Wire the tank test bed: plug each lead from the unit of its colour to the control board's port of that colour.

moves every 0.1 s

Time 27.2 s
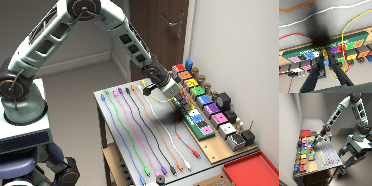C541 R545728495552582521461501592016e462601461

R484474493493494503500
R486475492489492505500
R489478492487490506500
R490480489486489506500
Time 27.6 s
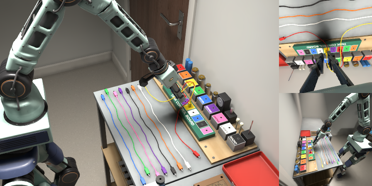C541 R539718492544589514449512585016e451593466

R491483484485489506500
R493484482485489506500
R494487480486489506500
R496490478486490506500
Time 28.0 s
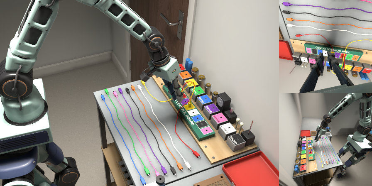C541 R536711483535594500434524571016e446590469

R498492477486490506500
R498494477485489506500
R499496476485489506500
R500498476486489506500
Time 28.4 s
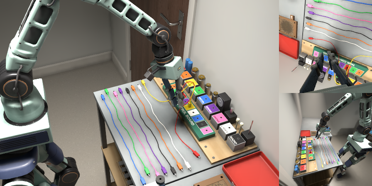C541 R536709473528595485421532553016e447590470

R501499477486490506500
R501499477486490506500
R501499477486489506500
R501501477486489506500
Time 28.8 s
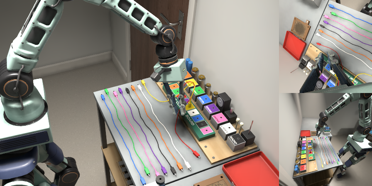C541 R536708463523592469411533532016e449592472

R501503477486490506500
R501504477486490506500
R501506479486489505500
R501507479486489505500
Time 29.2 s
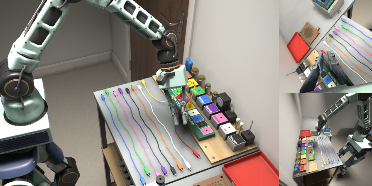C541 R537710453522586454405530510016e453595475

R501510480486489506500
R501513481486490506500
R502517484485490506500
R502520488486489506500
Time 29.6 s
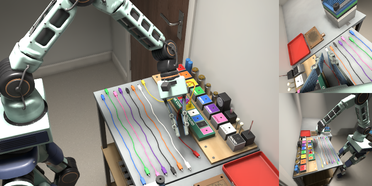C541 R538717445523576439403520489016e458601480

R502523492486489505500
R501524495486489505500
R502525498486489506500
R502525498486489506500
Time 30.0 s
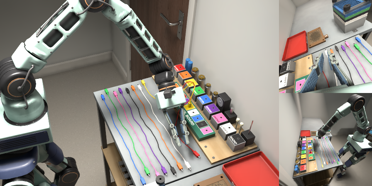C541 R539727443528564428405508470016e465612490

R502524498488491505500
R501519498492494503500
R500514498496497501500
R500509499
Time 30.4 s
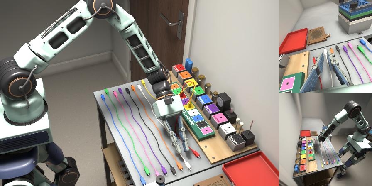C541 R539735442531557424407500463016e468622497

R501505500500499500500
hold
hold
hold
R504502489
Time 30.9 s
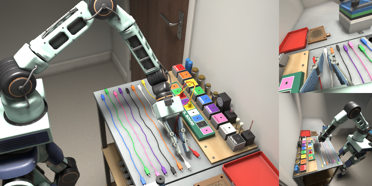C541 R539736443532557424408500462016e469623498

R507505479500501500500
R507508478
R506509485
R504508492
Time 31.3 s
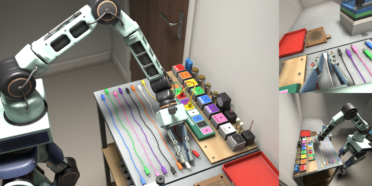C541 R542739434531557424407500463016e472626495

R502507495
R501505497
R500503499
R500501500
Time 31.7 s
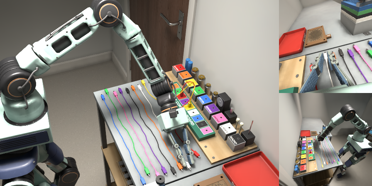C541 R543741433531557424407500462016e474628495

hold
R500500500500500500483
hold
hold
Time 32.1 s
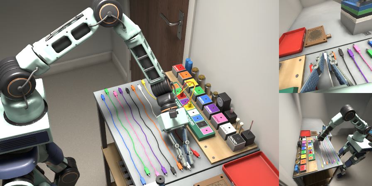C541 R543741433531557424407500462011e474628495

hold
hold
hold
hold
hold
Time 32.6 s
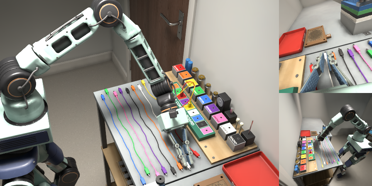C541 R543741433531557424407500462010e474628495

R500493501501501500500
R500485503502502499500
R499478504506505497500
R500472505510508496500
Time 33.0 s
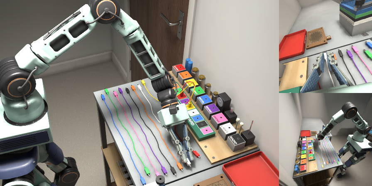C541 R543735434529560425406504466010e471622492

R501470505513510495500
R501470505514511494500
R499471507514511494500
R498472510514511494500
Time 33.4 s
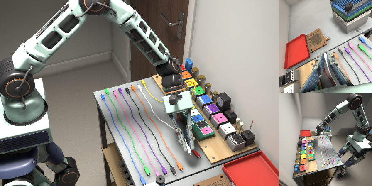C541 R543722437524572435403517483010e465608482

R497477513514510494500
R496481517514510494500
R495486520514511494500
R494490521514511495500
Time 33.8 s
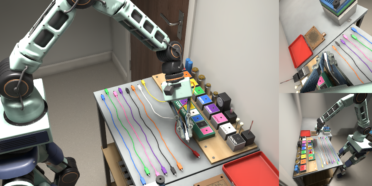C541 R541713444522583448404528504010e458599475

R493493522514511495500
R493496522514511494500
R493499522514511494500
R492500522514511494500
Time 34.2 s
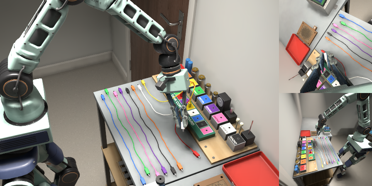C541 R537711453522590463409533526010e453595471

R492501522514511495500
R492502522514510494500
R493504521514510494500
R493504522515511494500
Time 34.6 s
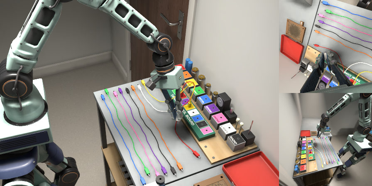C541 R534713463526594479418533547010e448591468

R494504521514511495500
R495505521514510494500
R496506522514510494500
R498506521514511494500
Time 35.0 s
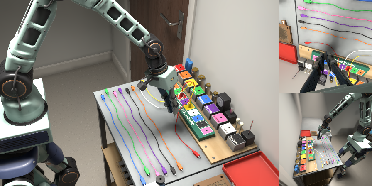C541 R531715473532594495430527566010e445589466

R502508521514511494500
R506509520514511494500
R511510517514510494500
R515511513515510494500
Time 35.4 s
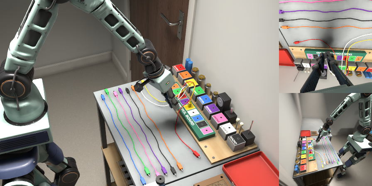C541 R534719481541591509445517582010e448590463

R519510509515510494500
R522510507514510494500
R524511508512509495500
R526511509509507496500
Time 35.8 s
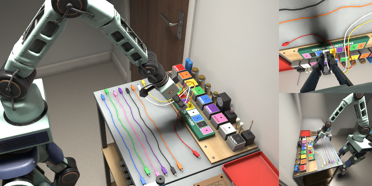C541 R543724485550584520459503591010e456596454

R522508508505504497500
R516505506
R510503504
R506502502
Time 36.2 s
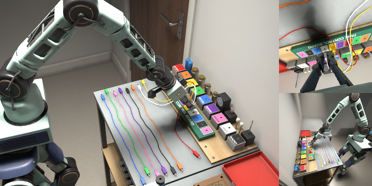C541 R551726488553582522462500593010e462601454

R503501502
R501500501
hold
hold
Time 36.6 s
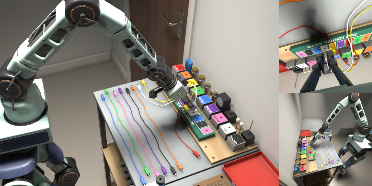C541 R552727488553582522462500593010e463601454

R500505500
R499510500
R500510501
R500507500
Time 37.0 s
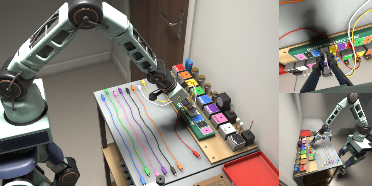C541 R552730489553582522462500592010e465603454

R500505500
R499505500
R499507500500500501500
R499510500500500502500
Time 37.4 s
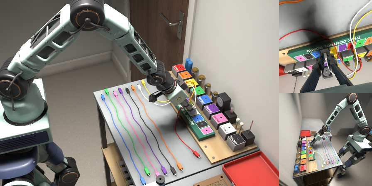C541 R552732489553582522462500592010e466604454

R498513499
R498516499499500502500
R498513499
hold
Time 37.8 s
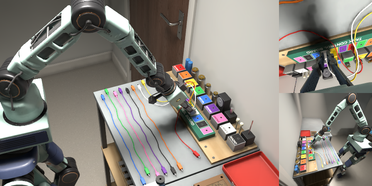C541 R552733489554581522462501592010e467606454

R499508500
R499504500500500502500
R499501500
R500499500500500501500
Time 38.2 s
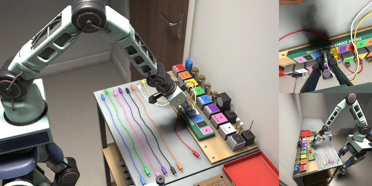C541 R552733488553582522462500592010e467605453

hold
hold
R500499500500500500510
R500499500500500500509
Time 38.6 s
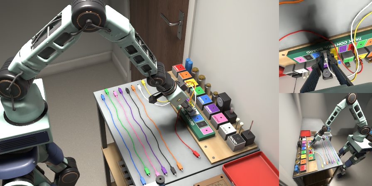C541 R552733489553582522462500592016e466605454

hold
hold
R498497499500500500497
R494491498
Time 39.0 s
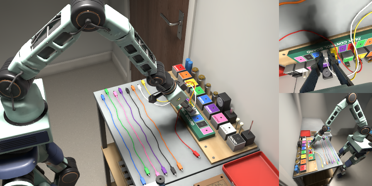C541 R551732488553582522462500592017e466605454

R489484496501501501500
R485477494502503504500
R484474494503505508500
R484475497504508511500
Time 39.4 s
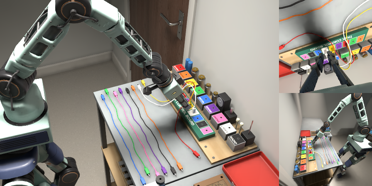C541 R545722486548585522468494594017e458597452

R484477499506510513500
R483480502506511514500
R481483505506511515500
R480486510506510515500
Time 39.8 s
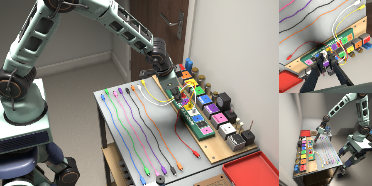C541 R536713487533592523487480597017e450592455

R479489512506510515500
R480491513506510514500
R479494515506511514500
R480496516506511514500
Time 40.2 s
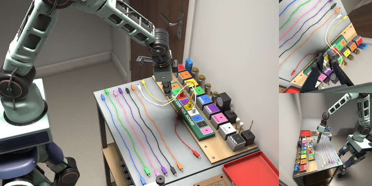C541 R527710493517595527508471595017e448590458

R480497517506510514500
R481497516506510514500
R481498517506511514500
R481499518506511515500
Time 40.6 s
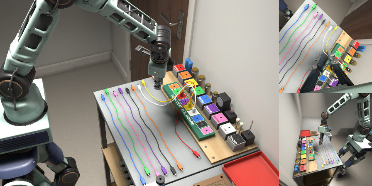C541 R519708501502594534530467590017e449591459

R482501518506510514500
R483501517506510514500
R482502517507511514500
R483504517507511514500
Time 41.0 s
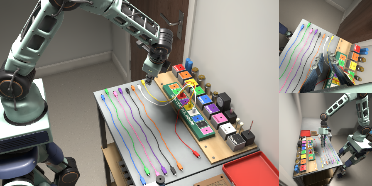C541 R510709508488589544551468580017e452593460

R483505517506511514500
R483507516506510514500
R484509516506510514500
R485512515506511514500
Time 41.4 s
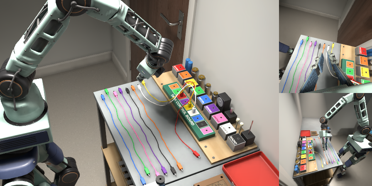C541 R503713515478581554569474568017e457596459

R487516514506511514500
R489520512507511514500
R494522509507511514500
R497524506506510514500
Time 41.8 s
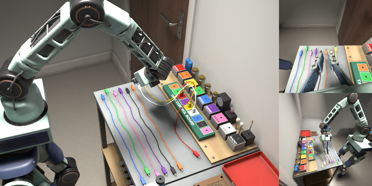C541 R499721520471570565584485553017e465604457

R499527504506510514500
R500528503506511514500
R500524503505510511500
R499519503503506507500
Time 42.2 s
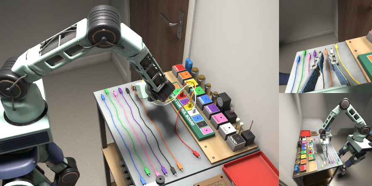C541 R499733522469559575592498540017e476617452

R499514502502503503500
R500509501
R500505500500501500500
R500502501
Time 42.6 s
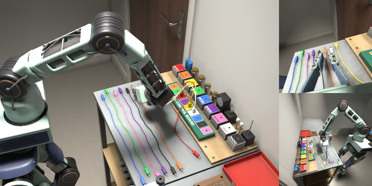C541 R499736522469557576593500538017e479621451

R500501500
hold
hold
R496502511
R492505521
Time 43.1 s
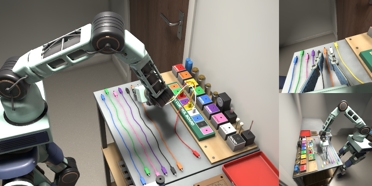C541 R498737524470557576593499537017e479622452

R491508522
R493510516
R495509510
R498506505
